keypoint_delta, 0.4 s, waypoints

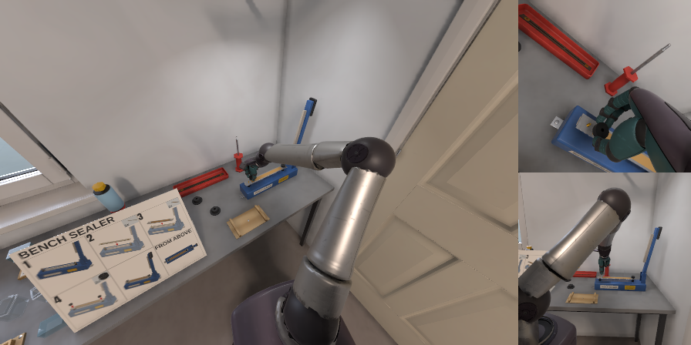R -38 595 624, 0 100 0, -56 0 83, 18, tips 15 29 125, 23 61 125, 6 62 125, -10 42 57, -22 42 51. Base. Camera 1461, 0 67 74, 100 0 0

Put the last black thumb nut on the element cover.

R485497505491499514508499489t501510497i499496499m500494498r500501499l501499501 B500500500
